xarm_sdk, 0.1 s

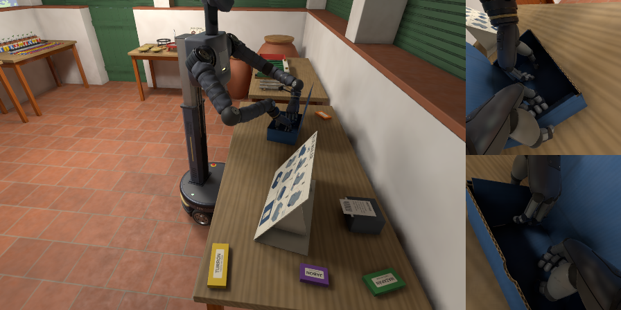R 497 -25 18, -1 0 -100, 89 46 -1, 23, tips 15 27 125, 21 65 125, 4 65 125, -13 65 121, -28 68 109. L 512 120 38, 1 16 -99, 3 99 16, 30, tips 16 -26 124, 21 -70 125, 4 -71 125, -13 -69 122, -28 -71 109. Base. Camera 666 -1380 780, -28 77 -57, 94 34 0
right.set_servo_cartesian([496.9, -25.1, 17.6, -179.5, -0.2, 117.5])
right.set_gripper_position(200)
right.move_thumb(14.6, 27.2, 124.7)
right.move_index(21.3, 64.7, 125.2)
right.move_middle(3.9, 64.9, 125.0)
right.move_ring(-12.9, 65.1, 121.5)
right.move_little(-27.9, 67.8, 108.8)
left.set_servo_cartesian([512.2, 119.5, 38.5, 171.0, 0.2, 178.2])
left.set_gripper_position(263)
left.move_thumb(15.6, -26.1, 123.5)
left.move_index(20.9, -70.2, 124.9)
left.move_middle(4.0, -71.3, 124.6)
left.move_ring(-12.6, -69.4, 122.0)
left.move_little(-28.0, -70.9, 109.4)
base.move(0.0, 0.0, 0.0)

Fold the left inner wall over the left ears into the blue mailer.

right.set_servo_cartesian([497.9, -26.3, 6.0, -179.7, -0.2, 117.5])
right.set_gripper_position(71)
right.move_thumb(17.6, 36.0, 122.7)
right.move_index(21.3, 64.9, 125.3)
right.move_middle(3.2, 64.7, 125.3)
right.move_ring(-12.9, 65.0, 121.5)
right.move_little(-28.0, 67.7, 108.8)
left.set_servo_cartesian([513.7, 122.9, 34.5, 170.9, -0.4, 177.4])
left.set_gripper_position(108)
left.move_thumb(15.6, -38.5, 120.9)
left.move_index(20.9, -62.8, 123.3)
left.move_middle(4.0, -66.9, 123.6)
left.move_ring(-12.6, -65.9, 121.0)
left.move_little(-28.0, -68.3, 109.4)
